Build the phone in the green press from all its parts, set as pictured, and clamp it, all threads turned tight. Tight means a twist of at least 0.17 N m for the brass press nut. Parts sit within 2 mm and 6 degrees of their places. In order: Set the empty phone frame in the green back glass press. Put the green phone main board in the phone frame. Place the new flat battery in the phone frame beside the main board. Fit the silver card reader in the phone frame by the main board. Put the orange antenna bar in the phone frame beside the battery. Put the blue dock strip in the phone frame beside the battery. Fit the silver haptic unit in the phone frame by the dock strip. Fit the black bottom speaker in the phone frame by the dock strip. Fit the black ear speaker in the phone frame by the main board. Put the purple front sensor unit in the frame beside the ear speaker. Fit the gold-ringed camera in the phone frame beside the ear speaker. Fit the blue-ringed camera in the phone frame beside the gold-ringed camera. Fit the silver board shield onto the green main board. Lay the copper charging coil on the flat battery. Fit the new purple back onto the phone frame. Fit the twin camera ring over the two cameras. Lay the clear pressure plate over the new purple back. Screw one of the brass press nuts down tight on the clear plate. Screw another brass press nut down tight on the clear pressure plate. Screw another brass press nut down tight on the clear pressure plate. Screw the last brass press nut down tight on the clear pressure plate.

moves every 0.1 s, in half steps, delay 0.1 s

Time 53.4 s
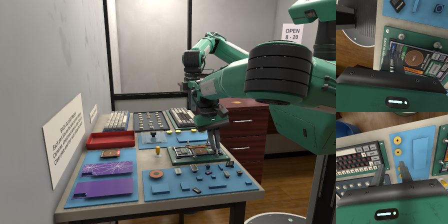C516 R525566497499600500516500401036e562495581 L541587439519598499403519484008e549511351

hold
L502500499
L500500500
L498500501
L498498501
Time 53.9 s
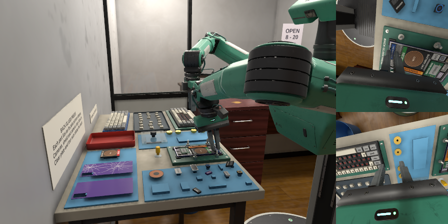C516 R525566497499600500516500401036e562495581 L541588439519598499403519484008e549511351

L500498500501500502504
hold
hold
L502492499
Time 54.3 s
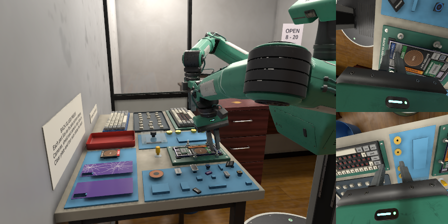C516 R525566497499600500516500401036e562495581 L540588439518598499403518484012e549511352

L502486499
L502488499
hold
hold
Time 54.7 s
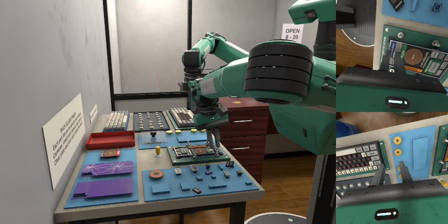C516 R525566497499600500516500401036e562495581 L540586439518598500403518484012e549511351

L501490498
L501480498500498500500
L502472491498488501500e511478493
L505470480495476503517
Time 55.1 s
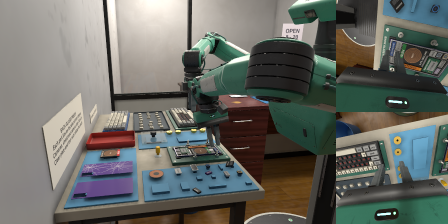C516 R525566497499600500516500401036e562495581 L540583439518598500403518483012e550510351

L506478459491452506500
L506490438490432509500
L507498424490420511500e548468440
L509500419490416511500e554466440
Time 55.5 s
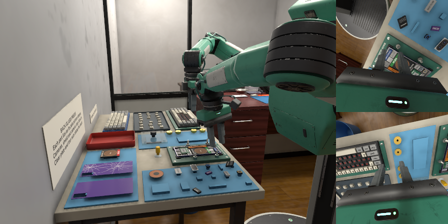C516 R525566497499600500516500401036e562495581 L541580430514599500416511447029e555504344

L509498419490416511500e556472439
L509498419492418510500e558480439
L507498417494416510500e562484438
L508500421496418509500e561488442
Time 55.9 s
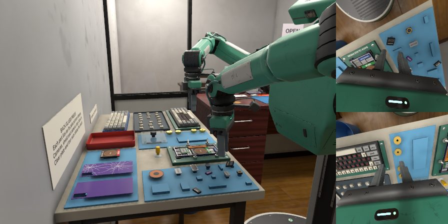C516 R525566497499600500516500401036e562495581 L542580412506600500462502408029e567497331

L507502434498426509500e554492454
L506504451498438507500
L505514472499460504500
L503522489499482502500
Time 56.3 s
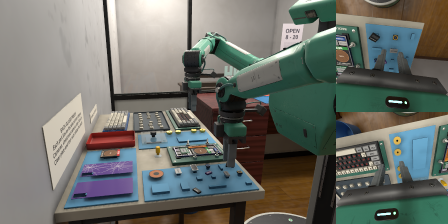C516 R525566497499600500516500401036e562495581 L543581400500600501511501401029e578495320

L501526498
L500520500500500500500
L502510499
hold
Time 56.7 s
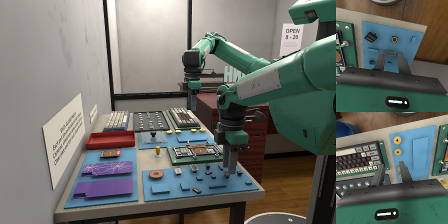C516 R525566497499600500516500401036e562495581 L543586399499600501515501401029e578497320

hold
hold
L502508499
L502516499
hold
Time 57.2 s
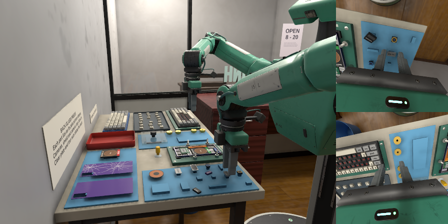C516 R525566497499600500516500401036e562495581 L543587399499600501515501401029e578498320

hold
L502500501
L502500501500502500497
hold
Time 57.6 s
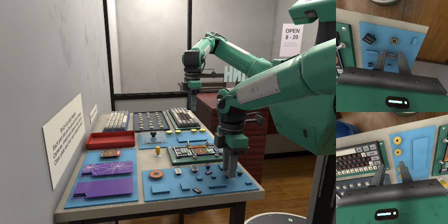C516 R525566497499600500516500401036e562495581 L543589399499600501515501401029e577499320

L500498500500500500497
hold
L502498499500500500497
hold
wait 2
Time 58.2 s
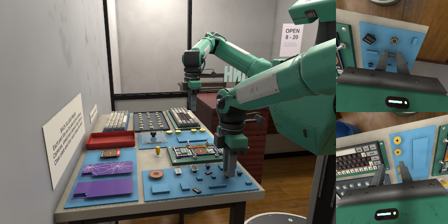C516 R525566497499600500516500401036e562495581 L543589399500600500514500401022e577499320

L502486499
L502472499
L502460501501504502500e513480501
L501456504501510502500
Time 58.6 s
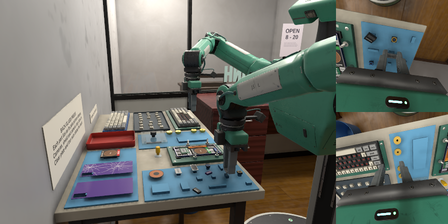C516 R525566497499600500516500401036e562495581 L543585399500600501514501401022e578498319

L500466508498528501500
L498482515496546501500
L496494524496568501500
L496498530497584503500e473506522
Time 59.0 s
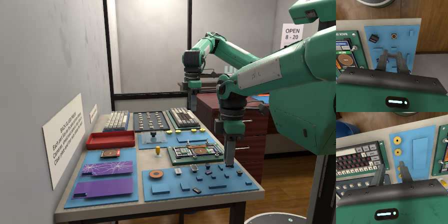C516 R525566497499600500516500401036e561495581 L542579402498600499489499401022e578495320

L495500535494592502500e467504525
L496498538494596502500e463504533
L494500541494596502500e463506533
L494500539492594502500e464508535
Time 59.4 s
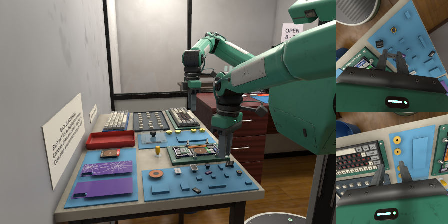C516 R525566497499600500516500401036e561495581 L541579409496600497430495429022e572496326

L492498539492594500500e464510536
L494498541491596498500e464510536
L494498541491596498500e467510538
L494498539489594499500e469508537
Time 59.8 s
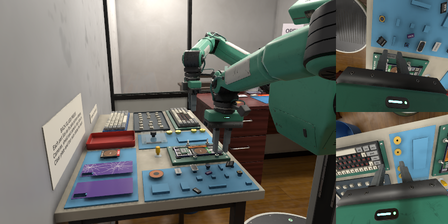C516 R525566497499600500516500401036e561495581 L540579418493600495401493491022e565497334

L494500539489596499500e469510539
L494498539489596497500e469510539
L494498539488594495500e471510539
L493498537488594495500e473510538
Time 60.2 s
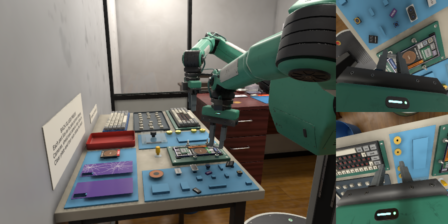C516 R525566497499600500516500401036e562495581 L538579426490599492418497557022e559499342

L495500535489592497500e476510535
L497500528489584497500e481508530
L499502519489566497500
L499506513493546498500
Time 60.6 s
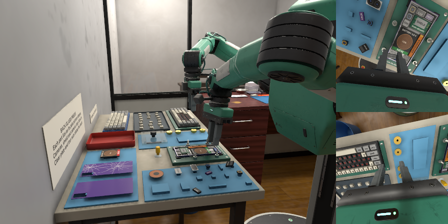C516 R525567497499600500516500401036e561495581 L537579433488599490467506594022e554500349

L500518506498526499500
L501528502
L501530498500502500500
L501522498
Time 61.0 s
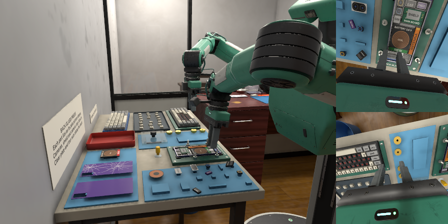C516 R525566497499600500516500401036e562495581 L536584435487599489483508598022e552503352

L503512497
L504504499
hold
hold
hold
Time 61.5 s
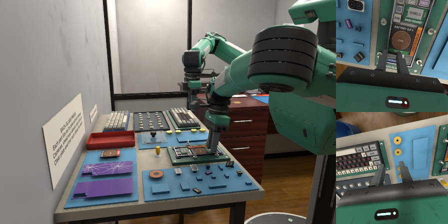C516 R525566497499600500516500401036e562495581 L537587435487599489484508598022e551505352

L502500499498500499500
hold
L502502499
L501502498
L504502499
